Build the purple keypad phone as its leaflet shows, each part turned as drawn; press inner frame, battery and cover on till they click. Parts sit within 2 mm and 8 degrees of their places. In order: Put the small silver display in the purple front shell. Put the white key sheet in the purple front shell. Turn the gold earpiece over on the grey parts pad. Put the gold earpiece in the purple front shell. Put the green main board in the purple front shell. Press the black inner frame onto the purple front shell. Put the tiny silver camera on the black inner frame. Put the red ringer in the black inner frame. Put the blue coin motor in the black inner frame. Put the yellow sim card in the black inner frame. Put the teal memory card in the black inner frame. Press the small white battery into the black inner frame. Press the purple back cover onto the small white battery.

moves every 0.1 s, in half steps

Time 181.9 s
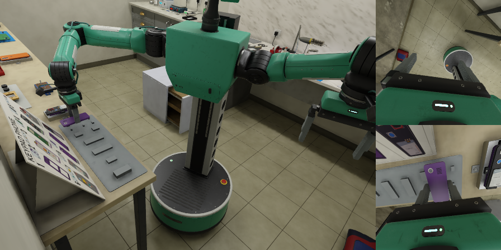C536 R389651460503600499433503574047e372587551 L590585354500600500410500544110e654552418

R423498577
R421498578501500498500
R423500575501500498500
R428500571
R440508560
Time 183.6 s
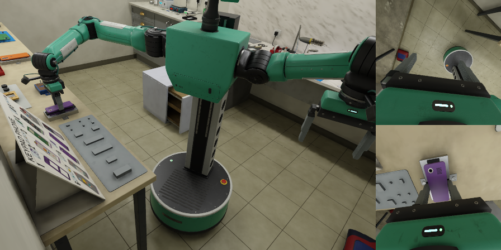C536 R362655486505600498433505574047e380586576 L590585354500600500410500544110e654552418

R503502502
R504502501
R506502502
R506502502
R506502502
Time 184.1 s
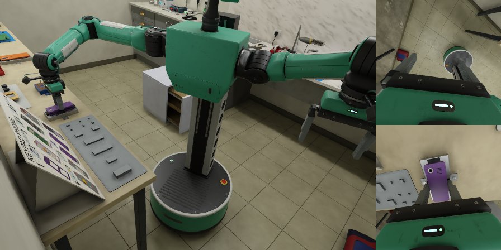C536 R363655486504600498433505574047e380586577 L590585354500600500410500544110e654552418

R504502501502500501500
R503504502502500504500
R503506502504500505500
R502506501504500505500
hold
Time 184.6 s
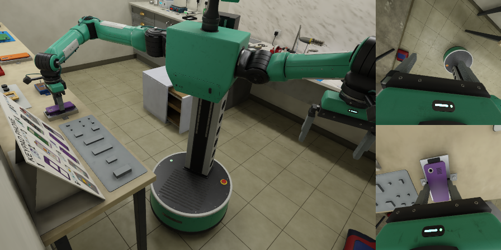C536 R363655486500600499433501574047e379586576 L590585354500600500410500544110e654552418

hold
R502510501
R502514501
R502516501
R502520501
R502522501
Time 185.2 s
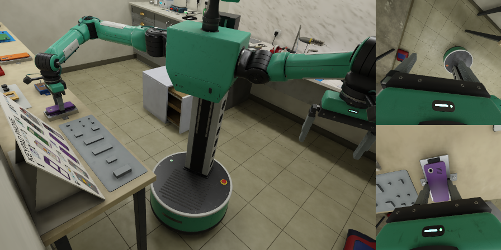C536 R363655486500600499433500574047e379586576 L590585354500600500410500544110e654552418

R503524502
hold
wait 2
R503524502
R503526502
R503528502
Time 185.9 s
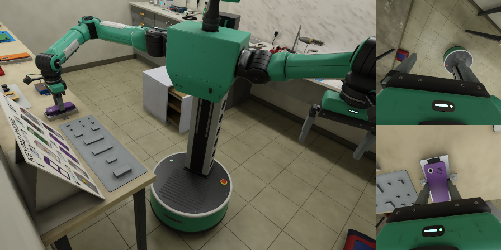C536 R363655486499600499433500574047e379586576 L590586354500600500410500544110e654552418

R503530502
hold
hold
hold
R503512502
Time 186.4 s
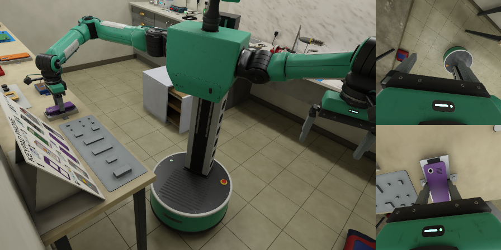C536 R363656486499600499433500574047e379586576 L590586354500600500410500544110e654552418

R503498502
R503496502
hold
R502494501
hold
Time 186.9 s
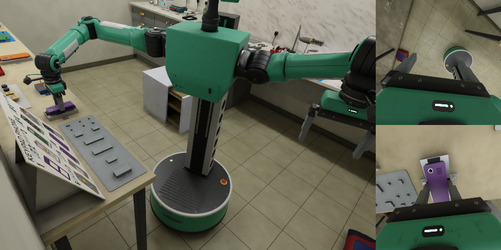C536 R363655486501600500433500574047e379586576 L590585354500600500410500544110e654552418

hold
hold
R502500501
R503498502
hold
R503500502500500503500
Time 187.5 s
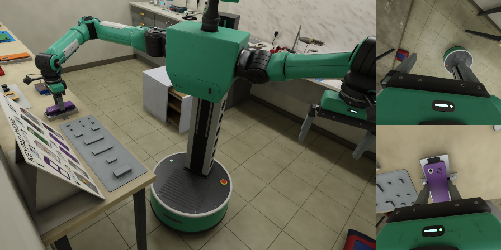C536 R363655486500600500433500574047e380586576 L590585354500600500410500544110e654552418

R502502501502500504500
R502502501502500504500
R502502501502500504500
hold
R502500501500500503500
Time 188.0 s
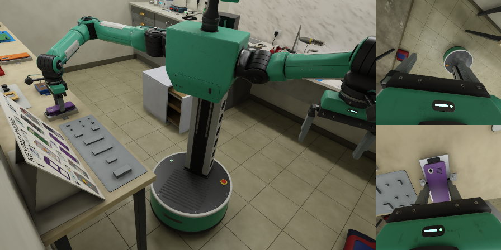C536 R363656486497600501433497574047e379586576 L590585354500600500410500544110e654552418

R502500501
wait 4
R502500501
R503500500
hold
hold
R503502500
R504506501
R503508502
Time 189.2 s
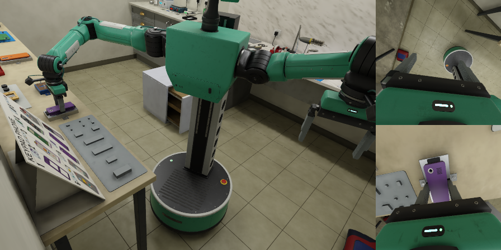C536 R363656486495600502433496574047e379586575 L590585354500600500410500544110e654552418

R503510502
R503514502
R504516501
hold
hold
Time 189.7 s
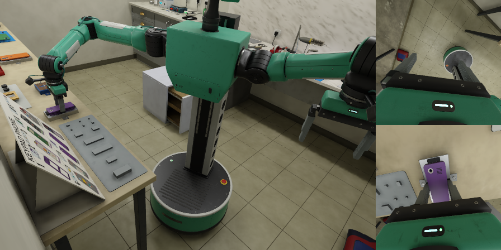C536 R363657486495600501433496574047e379586575 L590585354500600500410500544110e654552418

R503518502
R503518502
R503520502
R502522501
hold
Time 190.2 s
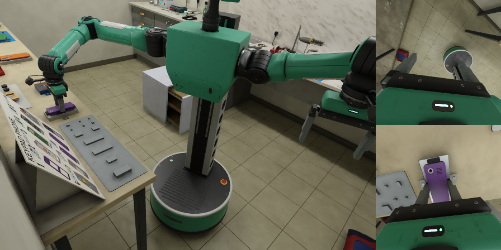C536 R363657486495600501433496574047e379586575 L590586354500600500410500544110e654552418

hold
hold
R503512502
R503504502500498497510
R503502502500498497509
hold
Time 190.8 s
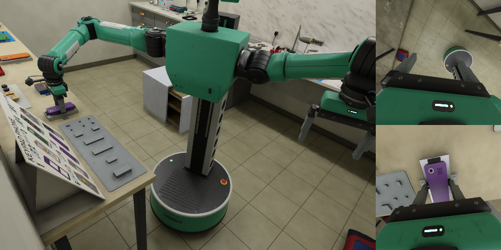C536 R363657486496600501433497574056e379586575 L590586354500600500410500544110e654552418

hold
R500498503
R500488503
R502474504500500500540
R510456507500500500540
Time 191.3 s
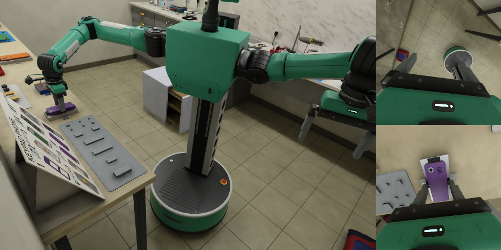C536 R363655486496600501433497574056e379586576 L590585354500600500410500544110e654552418

R518444516500500500540
R528438526499500502533
R535438534
R539436537e517504533 Le497496498
R538436536
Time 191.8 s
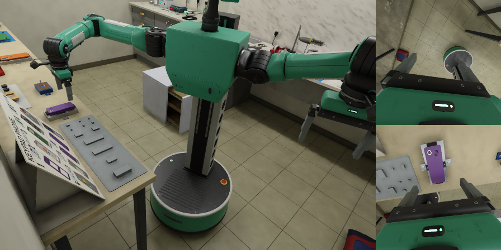C536 R371639493496600501433497574110e384585584 L590585354500600500410500544110e654552418

R531438529501500498500
R525442524
R516460515
R508480509
hold
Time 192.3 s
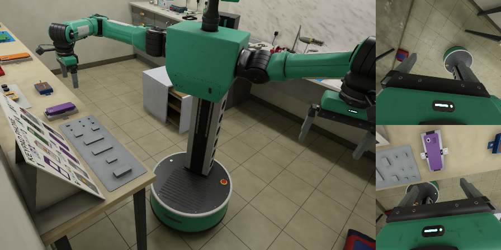C536 R376627498496600501433497574110e386586588 L590585354500600500410500544110e654551418

hold
hold
hold
hold
hold
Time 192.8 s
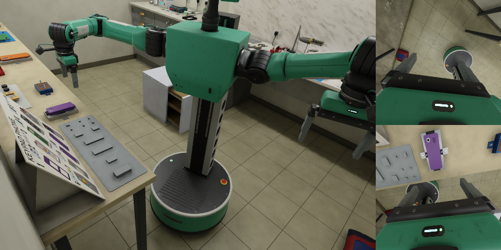C536 R376627498496600501433497574110e386586588 L590585354500600500410500544110e654551418

hold
hold
hold
hold
hold
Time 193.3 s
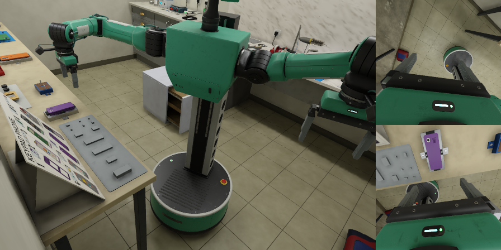C536 R376627498496600501433497574110e386586588 L590585354500600500410500544110e654551418

done
